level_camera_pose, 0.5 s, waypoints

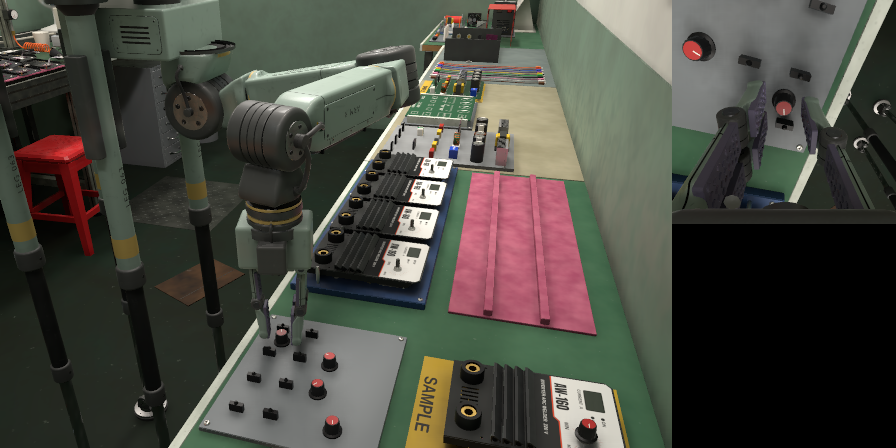R -71 427 572, 0 100 0, -100 0 2, 28. Base. Camera 1264, 0 45 89, 100 0 0
R482607393500600500400500502028 B500500500

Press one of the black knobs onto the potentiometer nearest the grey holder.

R482607393500600500400500502008
